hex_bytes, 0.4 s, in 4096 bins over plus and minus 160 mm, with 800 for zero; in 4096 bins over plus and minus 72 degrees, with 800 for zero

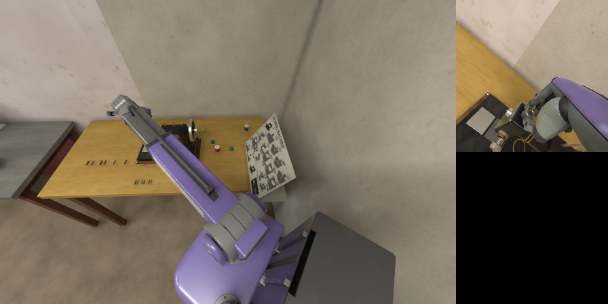R -461 622 682, -1 100 -1, -7 1 100, 9, tips 14 35 121, 24 60 122, 5 58 122, -8 28 68, -17 30 58. Base. Head -55 52. Camera 1669, 0 79 61, 100 0 0

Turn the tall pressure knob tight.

80E8027FD7FF809D7DFFF7F379E83480F83E81780984982A8018007E77FA8097F4800800800800800
